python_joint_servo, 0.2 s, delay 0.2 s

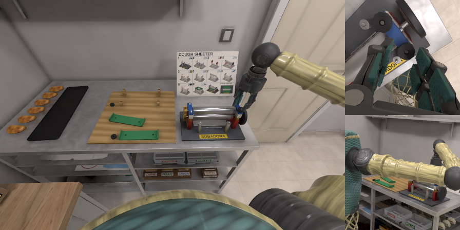R joints 135 92 58 125 -84 -101 106, 501 -511 1053, 1 0 -100, -95 -30 -1, 38. Torso joints 643. Base. Head -19 45. Camera 126 -28 1494, 66 -23 -71, -32 -95 0
arm.servo_j([2.364, 1.612, 1.007, 2.185, -1.463, -1.768, 1.857])
arm.gripper.move(0.038)
torso.move(0.643)
base.move(0.000, 0.000, 0.000)
head.move(-0.330, 0.791)

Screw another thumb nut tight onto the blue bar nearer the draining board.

arm.servo_j([2.295, 1.410, 1.044, 2.155, -1.377, -1.663, 1.767])
arm.gripper.move(0.042)
torso.move(0.642)
